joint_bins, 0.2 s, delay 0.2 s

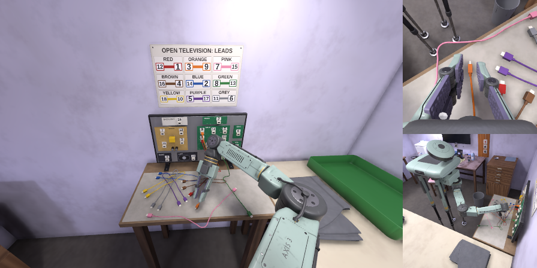R joints 55 91 -88 88 130 -106 -107, 649 -17 61, -54 36 -76, 55 83 0, 21. Torso joints 610. Base. Head -3 27. Camera 247 -5 570, 89 -5 -45, -5 -100 0

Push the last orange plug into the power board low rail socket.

128 125 126 129 125 130 127 39 128 128 128 128 128 128
